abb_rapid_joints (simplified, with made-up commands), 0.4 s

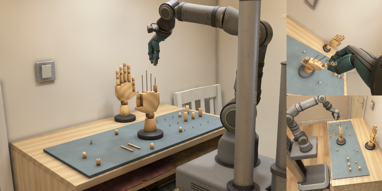R joints -21 -16 -7 96 -22 68 34, 419 33 334, 1 1 -100, 95 -31 0, 7, tips 13 27 104, 21 46 106, 5 48 106. Torso joints 512. Base. Camera -518 925 474, 73 -65 -21, -67 -75 -3
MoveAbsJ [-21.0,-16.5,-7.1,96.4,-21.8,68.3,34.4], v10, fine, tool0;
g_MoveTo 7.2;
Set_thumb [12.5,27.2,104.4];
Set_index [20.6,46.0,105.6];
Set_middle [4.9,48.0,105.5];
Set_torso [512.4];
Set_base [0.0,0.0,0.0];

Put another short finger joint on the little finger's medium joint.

MoveAbsJ [-22.5,-12.5,-20.6,98.2,-7.7,56.3,6.2], v150, fine, tool0;
g_MoveTo 0.0;
Set_thumb [13.5,38.2,101.4];
Set_index [19.4,40.7,103.9];
Set_middle [4.9,43.0,103.5];
Set_base [0.0,-0.1,0.0];
